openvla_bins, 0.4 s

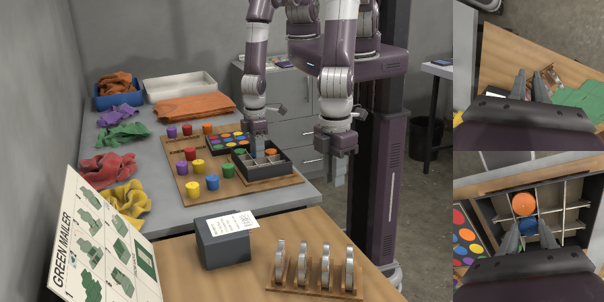R 100 2 1409, 8 91 41, 26 37 -89, 39. L 246 63 989, 9 91 40, 45 32 -84, 16. Base. Camera 634, -8 -91 -40

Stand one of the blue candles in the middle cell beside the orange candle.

128 129 128 128 128 128 134 128 128 128 128 128 128 44 128 128 128
